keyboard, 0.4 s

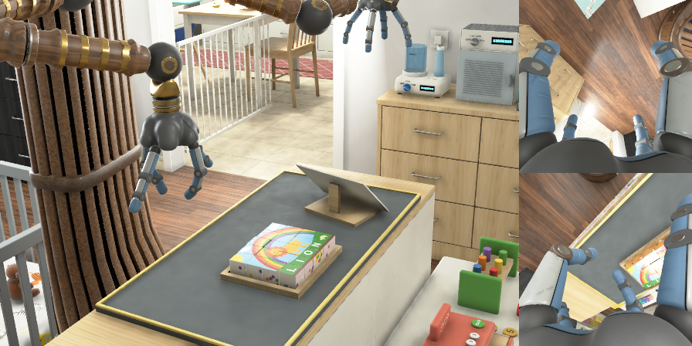R -208 610 1447, 1 100 -1, 89 -1 -46, 47, tips 0 -33 179, 140 0 163, 0 34 179, -146 0 158. L 384 511 2456, 0 100 0, -39 0 -92, 195, tips 0 110 179, 110 0 179, 0 -110 179, -110 0 179. Base. Camera 801, -1 37 93, 100 4 0

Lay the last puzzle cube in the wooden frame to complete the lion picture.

R> a2 w1 x1
